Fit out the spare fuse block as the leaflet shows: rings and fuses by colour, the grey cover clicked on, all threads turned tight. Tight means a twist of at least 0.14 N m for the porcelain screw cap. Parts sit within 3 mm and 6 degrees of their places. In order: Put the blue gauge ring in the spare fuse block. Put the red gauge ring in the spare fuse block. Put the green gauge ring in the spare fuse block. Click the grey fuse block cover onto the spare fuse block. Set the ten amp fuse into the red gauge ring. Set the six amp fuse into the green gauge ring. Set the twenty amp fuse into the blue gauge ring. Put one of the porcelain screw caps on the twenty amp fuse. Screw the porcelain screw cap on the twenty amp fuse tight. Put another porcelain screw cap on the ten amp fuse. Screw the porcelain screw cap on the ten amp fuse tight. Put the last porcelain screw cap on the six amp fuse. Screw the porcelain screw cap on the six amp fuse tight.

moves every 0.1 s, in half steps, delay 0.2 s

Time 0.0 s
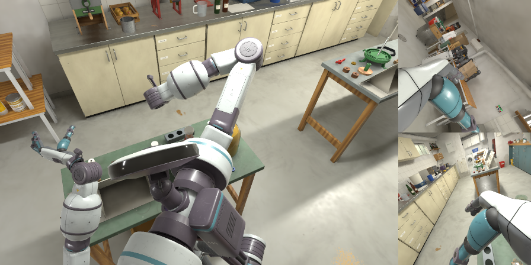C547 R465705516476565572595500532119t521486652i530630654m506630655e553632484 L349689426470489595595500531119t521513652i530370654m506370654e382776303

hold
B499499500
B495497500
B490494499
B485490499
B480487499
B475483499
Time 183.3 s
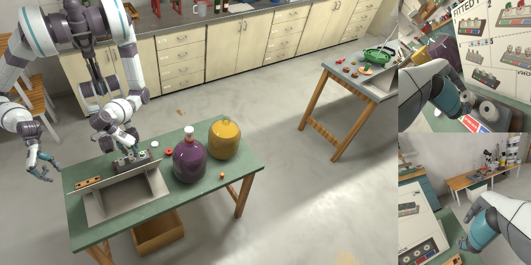C547 R325755417563575481470500404024t521527653i522589655m508554593e209720526 L407769459506600497404506526015t521467653i523419655m509445579e405757573

L502502502500542500500e559494534
L502502500500544500500
L502502500500566502500
L504502499500590502500e631468557
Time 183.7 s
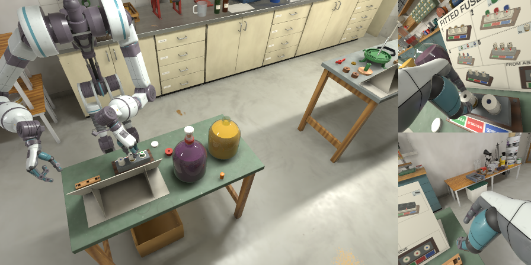C547 R325755417563575481470500404024t521527653i522589655m508554593e209720526 L407770459505600496413506549015t522467653i523419655m509445579e413756578

L504502501498604502500
L504502499498606502500
L502502500501606504500e657418523
L502502500501606504500
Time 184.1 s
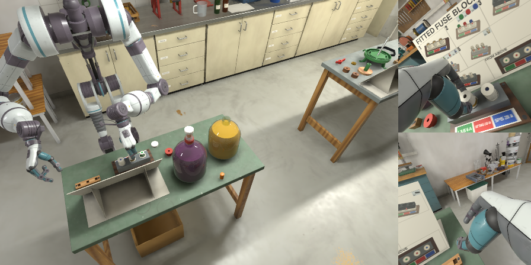C547 R325755417563575481471500404024t521527653i522589655m508554593e209720526 L407770459504600495453506588015t522467653i523419655m509445579e436750587

L504502499501602506500
L502502500501598506500
L502500500501594506500
L502500500501594506500
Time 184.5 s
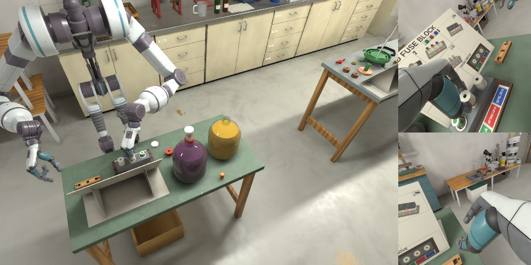C547 R325755417563575481470500404024t521527653i522589655m508554593e209720526 L407770458500600495525505597015t522467653i523418655m509445579e465733587

L502502500501594504500e536448431
L502502498503594503500
L500500498503596503500t501486496i503518494m500499499
L500500498504602501500
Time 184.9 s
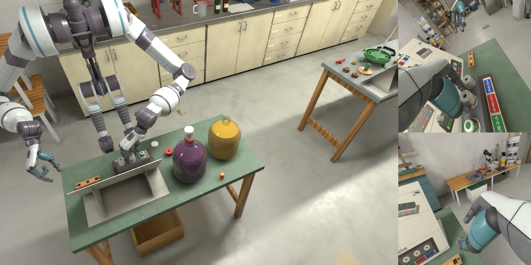C547 R325755417563575481470500404024t521527653i522589655m508554593e209720526 L407770458496600496584505555014t522466653i523418655m509445579e479717571

L500502498504604499500
L500500498504606499500
L498500500504606499500
L498500500504606499500
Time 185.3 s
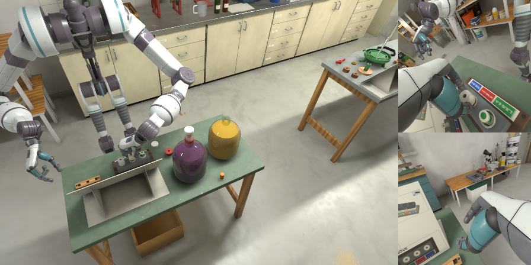C547 R325755417563575481470500404024t521527653i522589655m508554593e209720526 L407770458495600500600505496015t521466653i523418655m509444579e476714556

L498500500503596497500e460462400
L500498500503574497500e477454421
L500498500502546498500e490458447
L502500500502522498500
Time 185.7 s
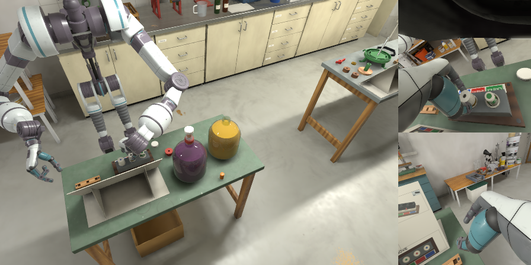C547 R325755417563575481470500404024t521527653i522589655m508554593e209720526 L407770458496600504573506431015t521466653i523418654m509444579e468708534

hold
hold
hold
L502498502t501491498i502511498
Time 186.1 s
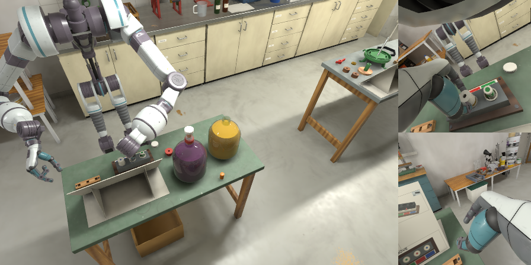C547 R325755417563575481470500404024t521527653i522589655m508554593e209720526 L406770458498600505557505418015t521466653i523418654m509444579e467703528

L502498502498500498500t500499500i500502500
L502500502496500499500t500501500i500499500
L501500504496498499500
L501500504496496499500t500501500
L498498502495492497500i500500499
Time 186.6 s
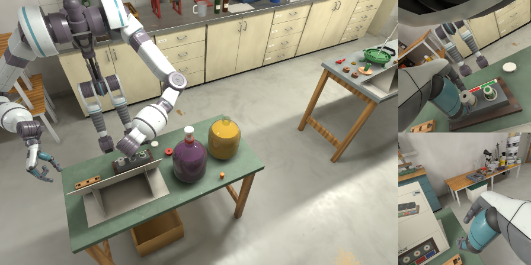C547 R325755417563575481470500404024t521527653i522589655m508554593e209720526 L407770458498600504557504418017t521468653i523416655m509444579e468702528

L498498502497480497500t501503500i500497500
L500498502498464498500i500496500
L500500502498432500500i500498500e533516558
L500502500498404500500m500501506
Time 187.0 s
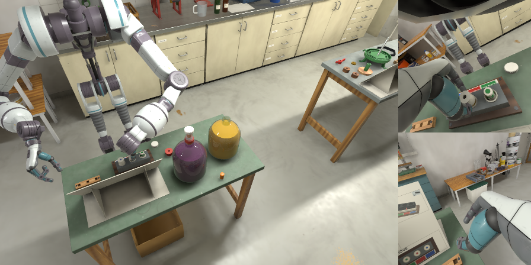C547 R325755417563575481470500404024t521527653i522589655m508554593e209720526 L406770458500600501563500422020t521470653i523415654m509444579e469703531

L502502500498390502500i499499500m500500507
L502500500498388502500m500500507
L502498500498390502500m500500507
L500498500497394503500m500500503
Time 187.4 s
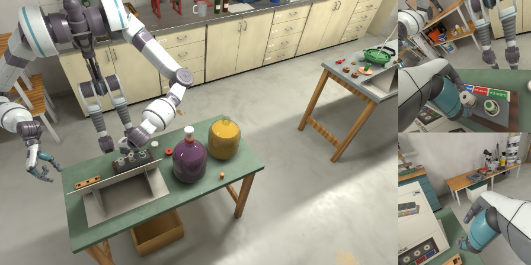C547 R325755417563575481471500404024t521527653i522589655m508554593e209720526 L407770458501600501596499470022t521471653i522413654m509445584e476707545

L500500500497400503500m500500503
L500500500496408501500m500500502
L500500500496412501500
L500500500496412501500m500500502
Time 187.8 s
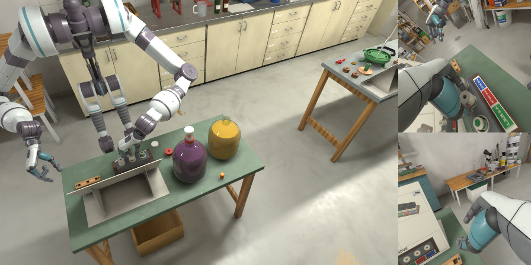C547 R325755417563575481471500404024t521527653i522589655m508554593e209720526 L407770458501600502586499551023t521472653i522412654m509445590e482713569

L498502502496412501500
L498500502496408499500m500501502
L500500500498402498500
L500500500498396498500
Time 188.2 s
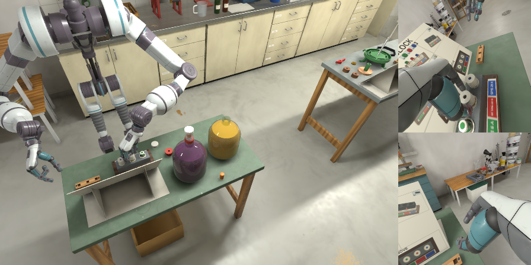C547 R325755417563575481471500404024t521527653i522589655m508554593e209720526 L407770458499600501548499588023t521472653i522412654m509445592e479719577

L500500500499390496500
L498502500499388496500e370588477
L498500500501386496500
L498500500501386494500e357566443
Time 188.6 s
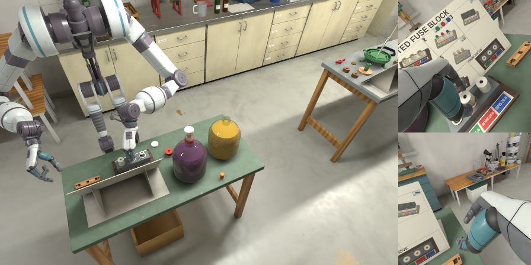C547 R325755417563575481471500404024t521527653i522589655m508554593e209720526 L407770458498600500468499595023t521472653i522412654m509446593e454740580

L498500500503384493500
L496500501503398495500
L496498499501426496500e364532458
L496502501503456495500e372526485
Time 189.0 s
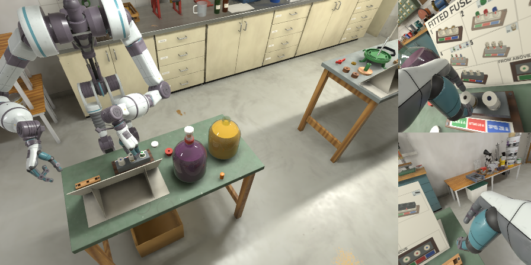C547 R325755417563575481470500404024t521527653i522589655m508554593e209720526 L408770458498600499414499552023t521472653i522412654m509446593e433750572

L497504505503480495500
hold
hold
hold
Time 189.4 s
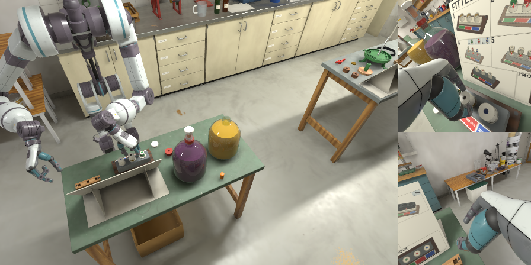C547 R325755417563575481470500404024t521527653i522589655m508554593e209720526 L407770458499600499401499517023t521472653i522412654m509446593e410755567

L500500498t500497500i500502500
L500500498t500495500i500504500
L500500498502502500500t500501500
Lt500501500i500504500
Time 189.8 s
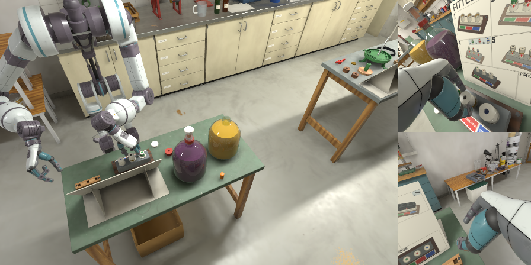C547 R325755417563575481470500404024t521527653i522589655m508554593e209720526 L408770458500600500401500517022t521472653i522412654m509446593e410755567

L502502500500502500500i500504500
Li500504500
L500500500500502500500i500504500
L500498500500504500500i500504500
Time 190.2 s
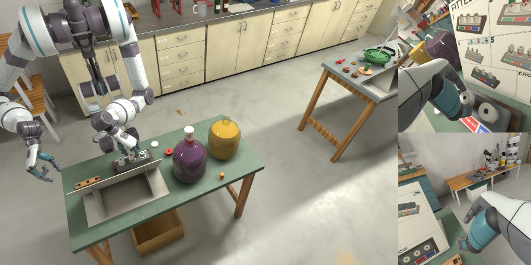C547 R325755417563575481470500404024t521527653i522589655m508554593e209720526 L408770458500600501402500518020t521472653i523417655m509446593e410755567

L500500500500514500500t500496500i500502500
L500500500500530500500t501490498i501507498m500500497
L500500500500564500500t501484497i502513496m500501496
L502500500500594502500t501484496i502516495m500501496
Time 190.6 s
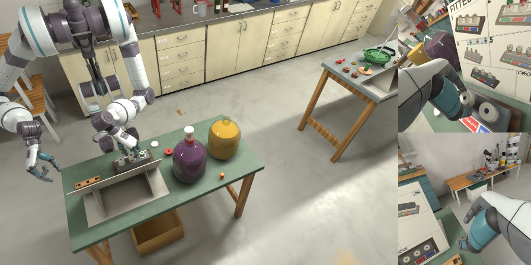C547 R325755417563575481470500404024t521527653i522589655m508554593e209720526 L407770458501600501403500525018t521471653i523420655m509446593e413755569

L502500500500612502500t501483496i502516495m500500496e640468568
L500500500498616502500i503516495m500500496
L500500500499616504500m500500496e656436548
L500500500499616504500m500500496
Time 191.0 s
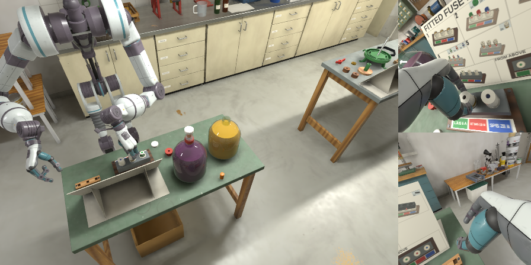C547 R325755417563575481471500404024t521527653i522589655m508554593e209720526 L407770458502600502439500579015t522469653i523421654m509446587e438749580

L502498500501614506500
L500498502501610506500m500500496
L502498502501604506500
L502498502501600506500
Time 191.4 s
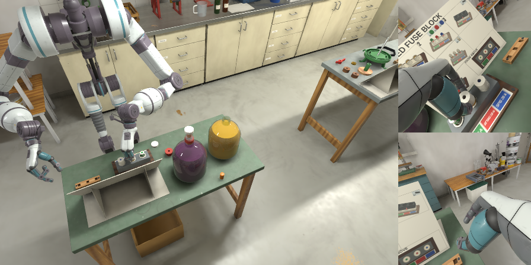C547 R325755417563575481470500404024t521527653i522589655m508554593e209720526 L407771458503600501506499600015t522469653i524421655m509446583e460737583

L502498500501596506500m500498498
L502498500503596505500
L502498500503596503500
L502500500503602503500
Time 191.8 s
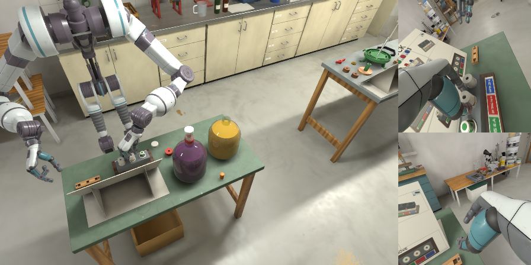C547 R325755417563575481470500404024t521527653i522589655m508554593e209720526 L407771458502600500575499566015t522468653i524420655m509445579e478719572

L502498502502608502500
L502498500504612501500
L502498500504614499500
L502498500504616499500
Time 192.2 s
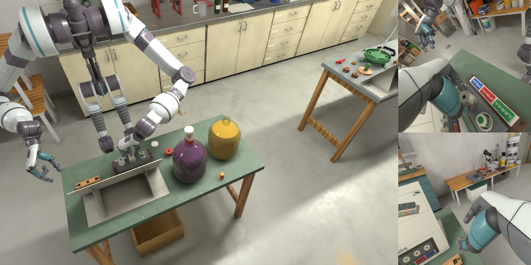C547 R325755417563575481470500404024t521527653i522589655m508554593e209720526 L406771458500600499600500499016t521468653i524420655m509444579e476713553

L502498500503610497500
L502498498503586497500
L502498498503556497500e481466443
L502498500502528498500
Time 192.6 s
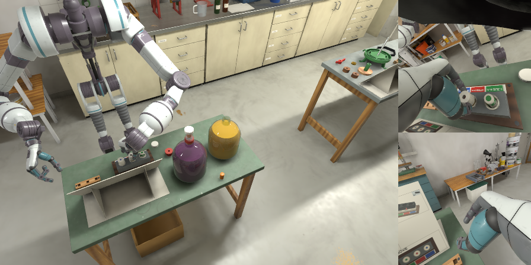C547 R325755417563575481470500404024t521527653i522589655m508554593e209720526 L407771459499600499576500435016t521468653i524420655m509444579e470709538

hold
hold
hold
Lt501489498i501513497
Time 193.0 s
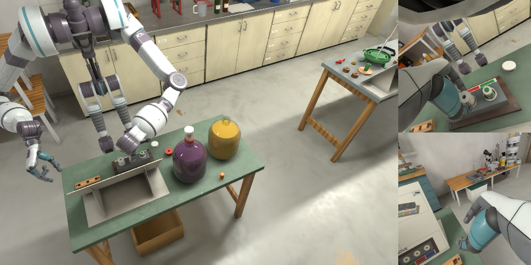C547 R325755417563575481470500404024t521527653i522589655m508554593e209720526 L407771459499600500557500418016t521468653i524420655m509444579e468704531

Lt500496499i500505499
Lt500501500i501500500
Li501500500
L500500498500496498500t500501500i500500499
L500500500500492500500i500500499
L500500500500480500500t500503500i500498500
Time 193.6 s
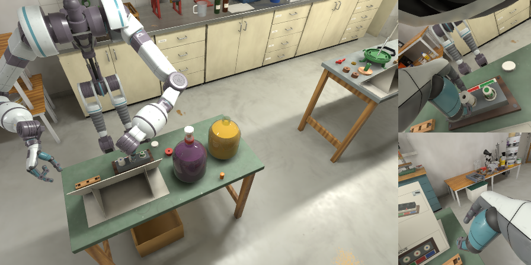C547 R325755417563575481470500404024t521527653i522589655m508554593e209720526 L407771458500600500558500418018t521469653i524417655m509444579e468704530

L500500500500464500500t500504500i499497500
L500500500500432500500i499497500
L500500500500404500500t500501500i499497500m500501503e541524583
L502500500498390500500t501499500m500501507
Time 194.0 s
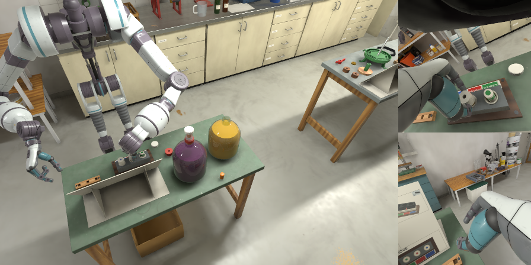C547 R325755417563575481470500404024t521527653i522589655m508554593e209720526 L406771458501600501577500436023t521473653i523414655m509444579e470707536

L502498500496388501500m500500507
L502500502497390503500m499500508
L502500502497394503500m499500507
L502500500497400503500m500500503
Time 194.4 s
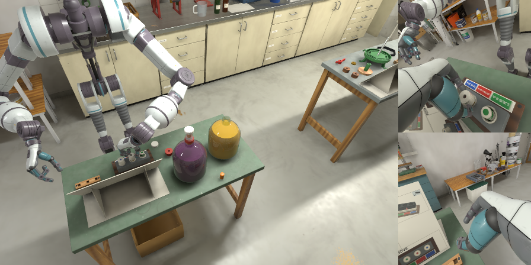C547 R325755417563575481471500404024t521527653i522589655m508554593e209720526 L407771458502600501600498509023t521472653i522412655m509445587e478712556

L500498500496404501500m500500502
L500500500496408501500m500500502
L498500500496410501500
L500500500496408499500
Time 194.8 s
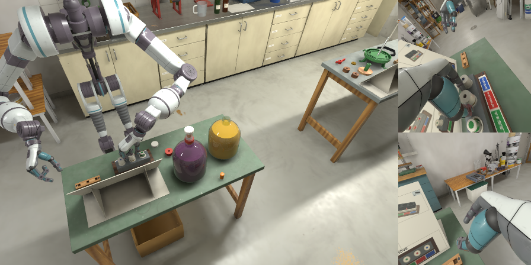C547 R325755417563575481471500404024t521527653i522589655m508554593e209720526 L407771458501600502571498570023t522472653i522412655m508446592e480717573

L498500500498404498500
L500500502497396497500
L500500500497390497500
L500500500497388497500
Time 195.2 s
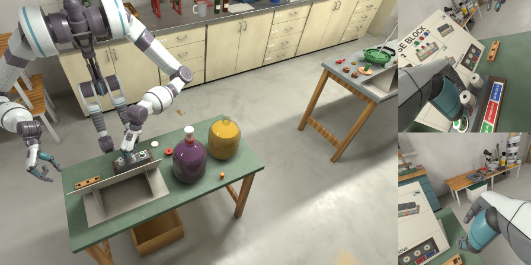C547 R325755417563575481471500404024t521527653i522589655m508554593e209720526 L407771458499600502521498598023t522472653i522412655m508446593e473726580

L500500500499386496500
L498500500501386494500
L496500501501386494500e352558440
L498500500501386494500
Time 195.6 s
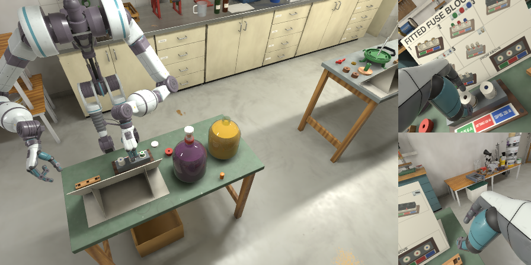C547 R325755417563575481470500404024t521527653i522589655m508554593e209720526 L408771458498600500437498578023t522472653i522412655m508446593e441747579

L498500502503406493500
L496500501503434495500e390518456
L498500500503464495500e420512479
hold
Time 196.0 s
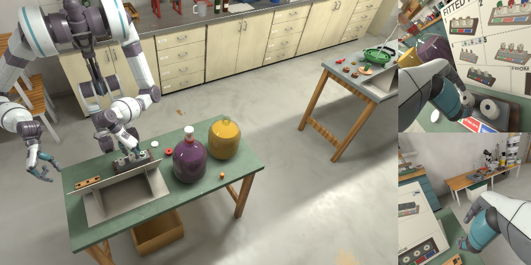C547 R325755417563575481470500404024t521527653i522589655m508554593e209720526 L408771458499600499404499528023t521472653i522412655m508446593e421753570

L500500502
hold
Li500501500
Lt500496500i500504500
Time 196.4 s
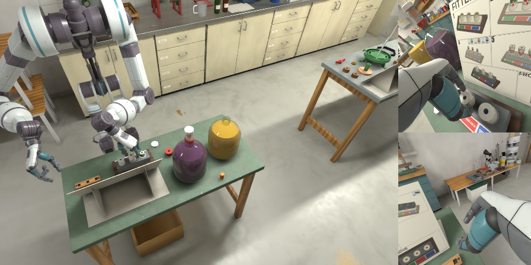C547 R325755417563575481470500404024t521527653i522589655m508554593e209720526 L408771458500600500402500518023t522472653i522412655m508446593e411755567

L498500500i500505500
Lt500501500i501505500
L500500500500502500500i501505500
Li501505500
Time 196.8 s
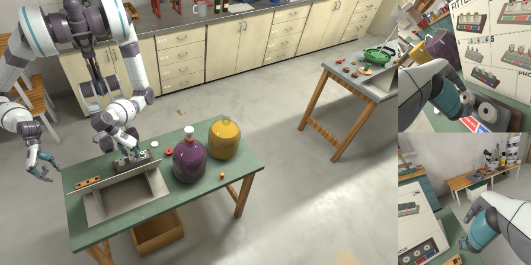C547 R325755417563575481470500404024t521527653i522589655m508554593e209720526 L407771458501600500402500518019t522470653i523416655m508446593e411755567

Li500505500
L498500500500502500500t500496500i500503499
Lt501490498i501509497m500500497
L498502500500512500500t501485497i502513496m500501496
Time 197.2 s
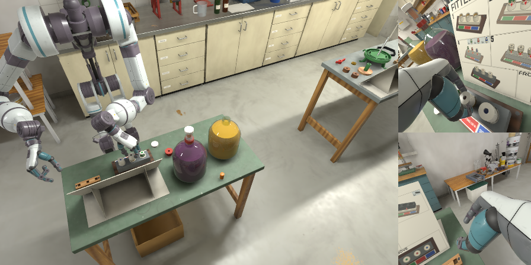C547 R325755417563575481470500404024t521527653i522589655m508554593e209720526 L408771458501600500402501519019t521472653i523420655m508446593e411755567

L500500500500524500500i502514496m500500496
L500500500500554502500i502515496m500500496
L500500498500586502500m500500496e607484557
L500500500500608502500t501487497i502516495m500500496
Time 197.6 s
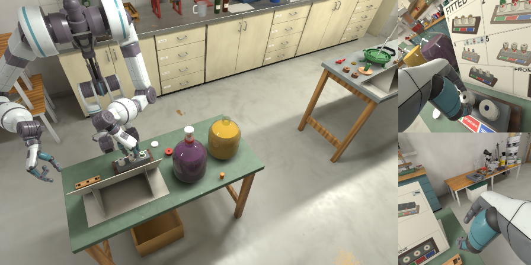C547 R325755417563575481470500404024t521527653i522589655m508554593e209720526 L407771458501600501407500537016t521469653i523420655m509446588e417754571

L500500500498614502500m500500496e649454562
L498500500499616504500m500500496
L498500500499616504500m500500496
L498500502499614504500e641412516
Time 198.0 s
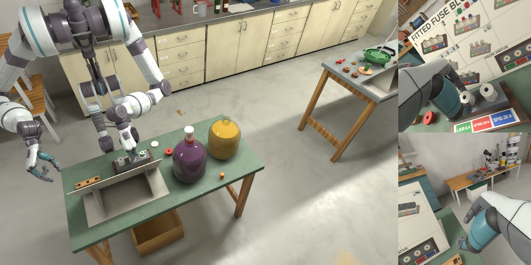C547 R325755417563575481470500404024t521527653i522589655m508554593e209720526 L407771458502600501451500587016t522469653i523421654m509445583e438749580

L500500502501610506500m500499498
L500500502501606506500
L500500502501600506500
L500500502501598506500
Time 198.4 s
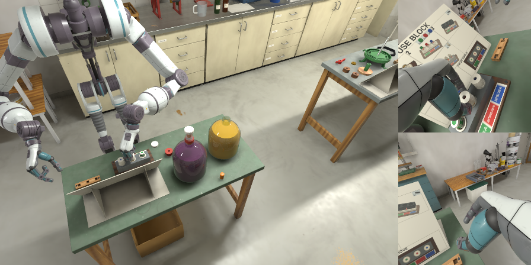C547 R325755417563575481470500404024t521527653i522589655m508554593e209720526 L407771458503600501528499596016t521468652i523420654m509445579e465733582

L500498502503596505500
L502500502503596503500e515460429
L502500502503600503500
L500500502504606501500
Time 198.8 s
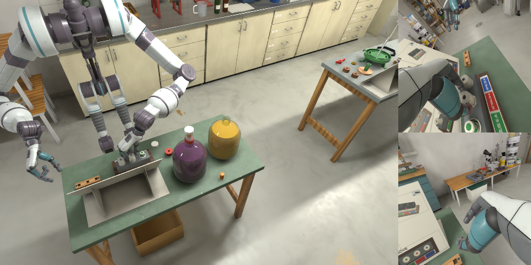C547 R325755417563575481470500404024t521527653i522589655m508554593e209720526 L406771458501600499583499556016t521468652i523420654m509445579e479718572

L500500502504610499500
L502500500504614499500
L502500500504614499500
L502498500504614499500
